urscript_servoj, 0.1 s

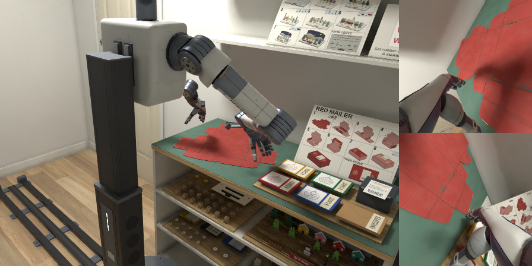R joints 30 48 -67 106 12 -73 46, 468 -271 934, -9 -40 -91, 98 15 -16, 96, tips 15 -12 123, 21 106 124, 4 106 125, -13 107 122, -28 104 102. L joints 52 38 -88 107 21 -81 65, 491 161 979, -8 31 -95, -99 11 12, 96, tips 15 12 123, 21 -106 124, 4 -106 125, -13 -107 122, -28 -104 102. Torso joints 924. Base. Camera -675 -896 1590, 69 60 -40, 67 -74 4
servoj([0.5165, 0.8412, -1.1622, 1.8521, 0.2022, -1.2704, 0.8043]) # right
rq_move(0) # right
set_thumb([0.015, -0.012, 0.123]) # right
set_index([0.021, 0.106, 0.124]) # right
set_middle([0.004, 0.106, 0.125]) # right
set_ring([-0.013, 0.107, 0.122]) # right
set_little([-0.028, 0.104, 0.102]) # right
servoj([0.9114, 0.6608, -1.5290, 1.8616, 0.3636, -1.4175, 1.1288]) # left
rq_move(0) # left
set_thumb([0.015, 0.012, 0.123]) # left
set_index([0.021, -0.106, 0.124]) # left
set_middle([0.004, -0.106, 0.125]) # left
set_ring([-0.013, -0.107, 0.122]) # left
set_little([-0.028, -0.104, 0.102]) # left
set_torso([0.924])
set_base([0.000, 0.000, 0.0000])

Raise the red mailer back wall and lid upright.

servoj([0.5114, 0.8354, -1.1650, 1.8382, 0.1938, -1.2597, 0.8073]) # right
servoj([0.8752, 0.7135, -1.6018, 1.8435, 0.2998, -1.3654, 1.1266]) # left
set_base([0.000, 0.000, -0.0001])
